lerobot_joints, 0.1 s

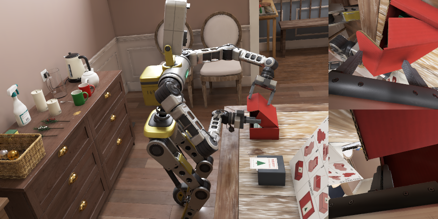R joints 40 27 -88 113 -43 -88 91, 463 -56 110, 99 -2 -11, 2 100 1, 2. L joints 84 33 -90 72 127 -80 -50, 476 81 158, -33 -57 -75, 92 -2 -39, 96. Torso joints 378. Base. Camera 396 -1500 996, -25 85 -47, 97 20 -15
{"right_j1.pos": 39.8, "right_j2.pos": 26.6, "right_j3.pos": -88.0, "right_j4.pos": 113.4, "right_j5.pos": -42.8, "right_j6.pos": -87.7, "right_j7.pos": 91.4, "right_grip.pos": 2, "left_j1.pos": 83.9, "left_j2.pos": 32.8, "left_j3.pos": -89.8, "left_j4.pos": 72.0, "left_j5.pos": 127.4, "left_j6.pos": -80.2, "left_j7.pos": -49.8, "left_grip.pos": 87, "t1.pos": 378.0, "forward.pos": 0.0, "left.pos": 0.0, "turn_left.pos": 0.0}

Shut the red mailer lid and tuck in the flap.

{"right_j1.pos": 39.9, "right_j2.pos": 26.6, "right_j3.pos": -87.7, "right_j4.pos": 113.5, "right_j5.pos": -42.2, "right_j6.pos": -87.6, "right_j7.pos": 91.4, "right_grip.pos": 0, "left_j1.pos": 82.0, "left_j2.pos": 30.5, "left_j3.pos": -90.0, "left_j4.pos": 67.0, "left_j5.pos": 126.2, "left_j6.pos": -80.2, "left_j7.pos": -53.0, "left_grip.pos": 87, "t1.pos": 377.8, "forward.pos": 0.1, "left.pos": 0.0, "turn_left.pos": 0.0}
